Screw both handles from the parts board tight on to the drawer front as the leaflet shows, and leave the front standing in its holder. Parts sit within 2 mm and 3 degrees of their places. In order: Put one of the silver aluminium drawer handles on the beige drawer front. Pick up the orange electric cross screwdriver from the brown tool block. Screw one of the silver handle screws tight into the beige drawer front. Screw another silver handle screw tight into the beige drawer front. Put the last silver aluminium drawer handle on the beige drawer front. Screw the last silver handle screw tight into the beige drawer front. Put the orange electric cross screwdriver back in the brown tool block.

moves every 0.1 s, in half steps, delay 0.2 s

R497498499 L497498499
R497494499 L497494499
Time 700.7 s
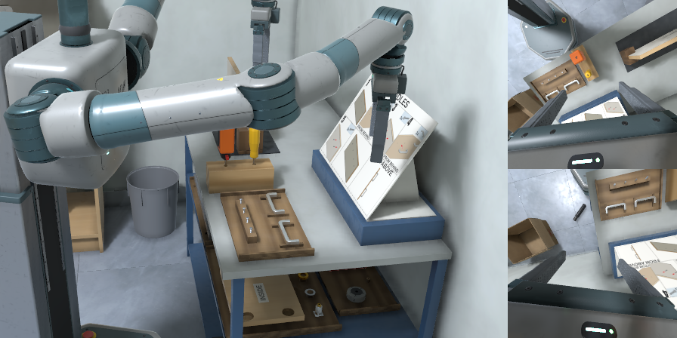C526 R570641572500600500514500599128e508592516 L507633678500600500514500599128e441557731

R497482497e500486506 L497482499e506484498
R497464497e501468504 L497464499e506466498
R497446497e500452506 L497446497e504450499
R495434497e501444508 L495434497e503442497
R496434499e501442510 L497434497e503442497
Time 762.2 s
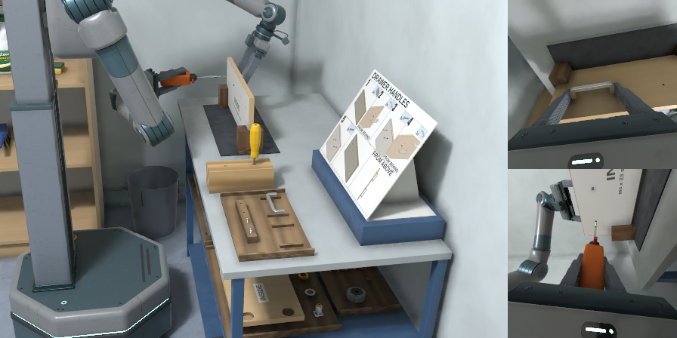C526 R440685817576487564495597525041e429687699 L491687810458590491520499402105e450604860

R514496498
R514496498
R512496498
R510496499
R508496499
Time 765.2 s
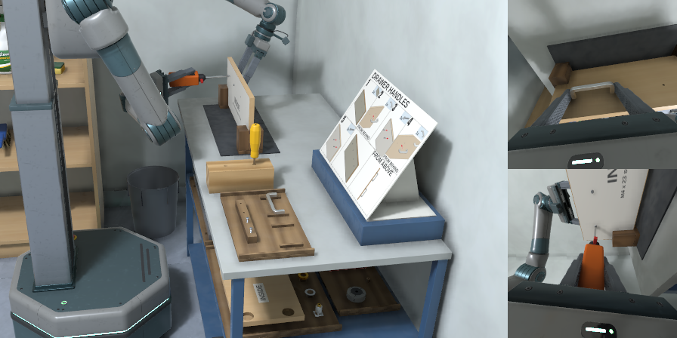C526 R448685818575485565497597525041e433685698 L491687810458590491520500402105e450604860

hold
hold
hold
hold
hold
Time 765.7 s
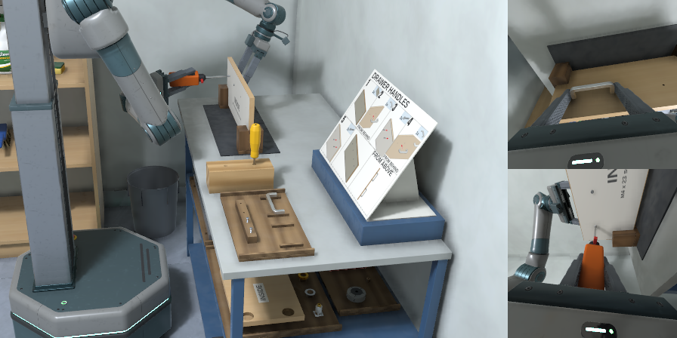C526 R448685818575486565497597525041e434685698 L491687810458590491520500402105e450604860

R511496501
hold
hold
hold
hold
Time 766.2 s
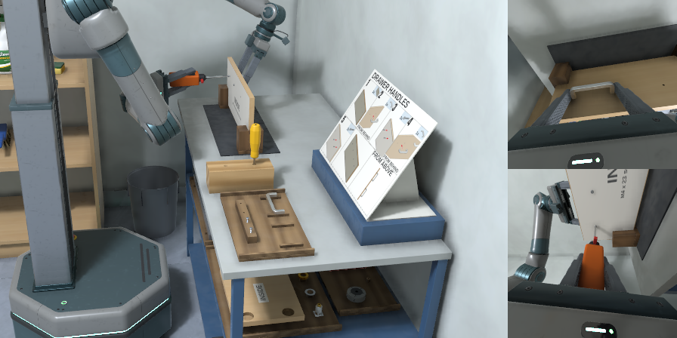C526 R449685818575485565497597525041e434685698 L491687810458590491520500402105e450604860

hold
hold
R511496501e514492504
hold
hold
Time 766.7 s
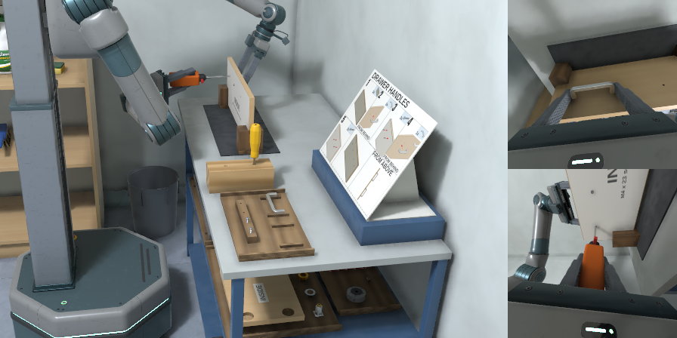C526 R449686818575485565497597525041e434685698 L491687810458590491520500402105e449604860

hold
hold
hold
R510496499
hold
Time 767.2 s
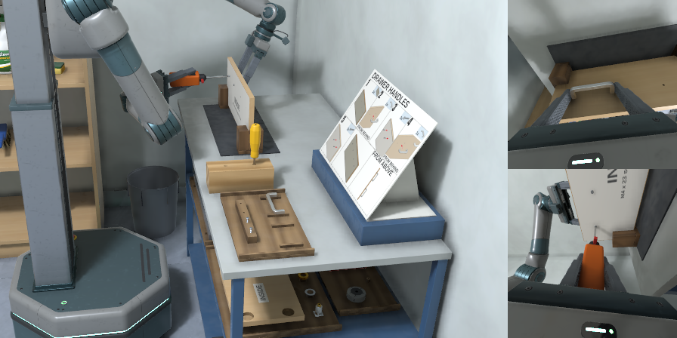C526 R449686818575485565497597525041e434685698 L491687810458590491520500402105e449604860

hold
hold
hold
R511496501
hold
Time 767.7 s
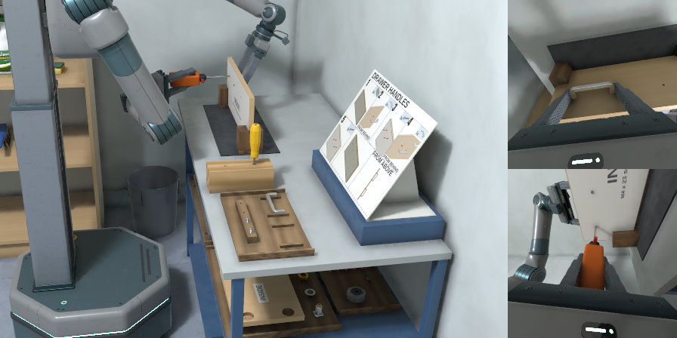C526 R449686818575485565497597525041e434684698 L491687810458590491520500402105e449604860

L489500493
R513494500
hold
L489500493499492504500
R513496500
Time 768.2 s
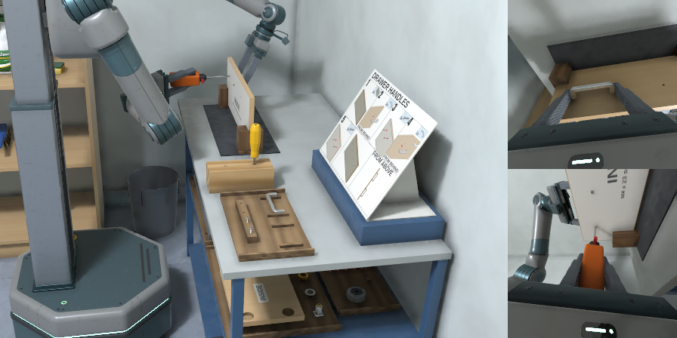C526 R449685818575486565497597525041e434684698 L491687810458590491520500402105e449604860

L487500492
R513496500
L487500492499490504500
R515494501
hold
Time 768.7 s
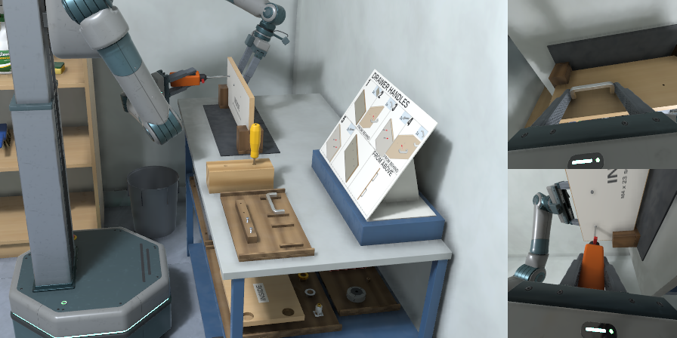C526 R449685818575485565497597525041e435684698 L491687810458590491520500402105e449604860

hold
hold
hold
hold
R515496501
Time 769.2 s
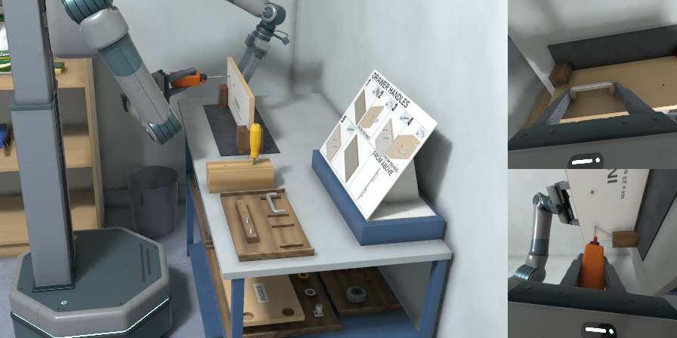C526 R449685818575486565497597525041e435684698 L491687810458590491520500402105e449604860

hold
hold
R517494501
L484502490
R520494502 L484502490497490505500
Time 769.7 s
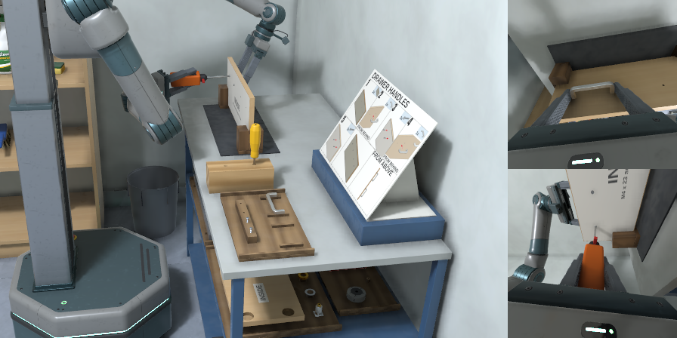C526 R450686818575486565497597524041e435684698 L491687810458590491521500402105e449604860

L482502491498488507500
R524494503 L482502489
R526492502 L479502488498486507500
R527492504
hold
